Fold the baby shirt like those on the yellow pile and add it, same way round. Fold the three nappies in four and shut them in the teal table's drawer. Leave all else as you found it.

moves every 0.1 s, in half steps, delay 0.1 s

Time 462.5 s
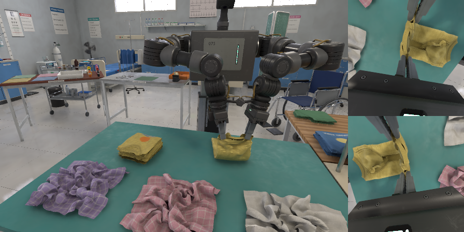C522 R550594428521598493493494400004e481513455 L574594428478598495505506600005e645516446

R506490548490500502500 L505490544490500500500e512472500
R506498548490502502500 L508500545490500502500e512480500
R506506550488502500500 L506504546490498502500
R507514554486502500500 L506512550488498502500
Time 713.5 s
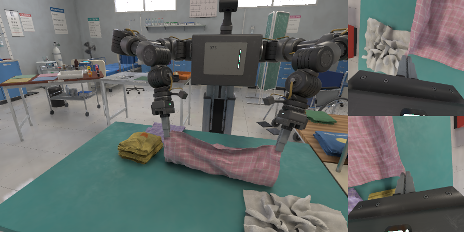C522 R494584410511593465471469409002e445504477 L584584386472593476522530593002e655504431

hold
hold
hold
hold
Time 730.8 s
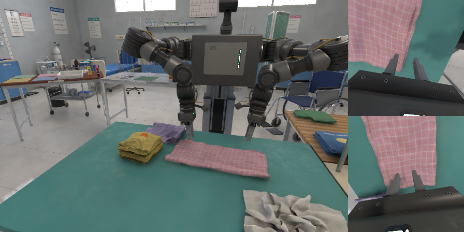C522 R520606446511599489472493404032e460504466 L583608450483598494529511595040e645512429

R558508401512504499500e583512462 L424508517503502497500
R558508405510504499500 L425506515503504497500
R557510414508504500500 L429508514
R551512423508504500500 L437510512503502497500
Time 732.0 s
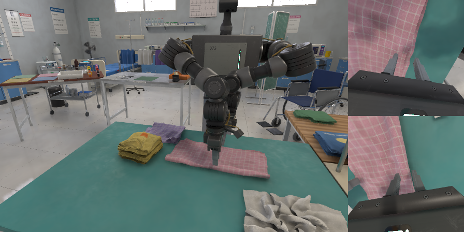C522 R542614413509600503468506405032e500514454 L557616455492600499531504595043e611518431

hold
hold
R500500500500500500500 L500500500
hold
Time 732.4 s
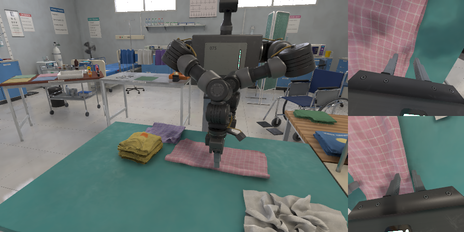C522 R543616413508600503468506405032e503516453 L557616455492600499531504595043e610518431

hold
R500506500 L500506500500500498503
R500512500500500502500 L500512500500500498505
R500518500 L500520500499500496500e486506503
R500522500500500502500 L500524498497500497500
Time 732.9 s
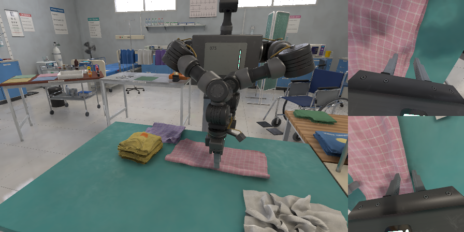C522 R543617413508600503468506405032e503517453 L557617455493600498531504595048e609519431

R500522502500500502500 L500522498497500497500
R500516500 L500516500
R500508500 L500510500500500498500
hold
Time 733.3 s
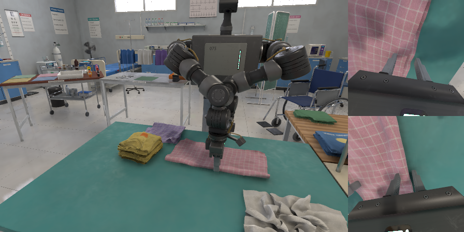C522 R543621413507600504468506405032e505520453 L557621455495600497531504595048e607521432

L500500500
R500500500
hold
L500500500
R502502500 L500502500
R502504501 L500504500
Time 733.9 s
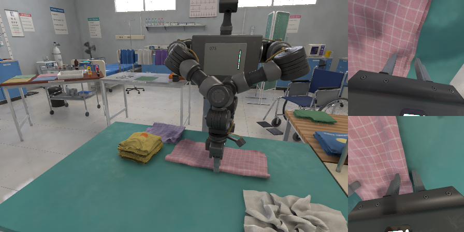C522 R543621413507600504468506405032e505521453 L557622455495600497532504595048e606521432

R500506502 L500506500
L500506500
R500504500
R500504500 L500504500
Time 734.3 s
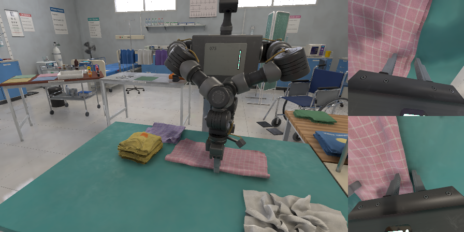C522 R543622413507600504468506405032e506521454 L557623454495600497531504595048e606522432

R500506500 L500504500
R500504500 L500506500
R500504500
L500506500500500500497
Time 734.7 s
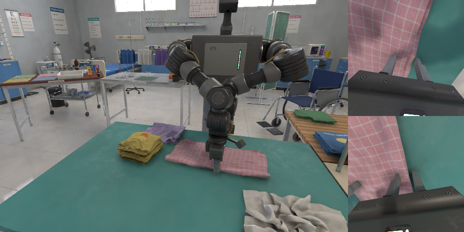C522 R543623413507600504468506405032e506522454 L557623454495600497532504595048e606523432

R500504500
R500504500 L500504498500500500493
R500506500 L496504493
R500506500 L496504491498500500494
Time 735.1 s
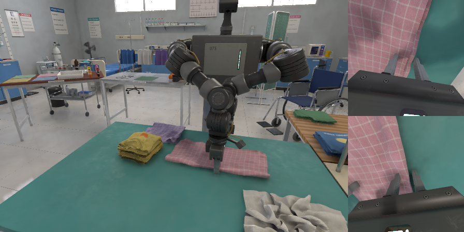C522 R543623413507600504468506405032e506523454 L557623455496600498532503595041e606523432

L496504491
L498504492498500500496
L498504490
R500504500502500500497 L498504490498500500496
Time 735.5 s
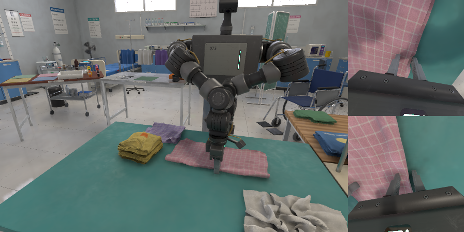C522 R543623413506600503468505405032e506523454 L557623454496600497532504595032e606523433

R500504502
R501506504502500500494 L498504492499500502495
R501504504 L498504492
R501504506502500500495 L498504492500500500496
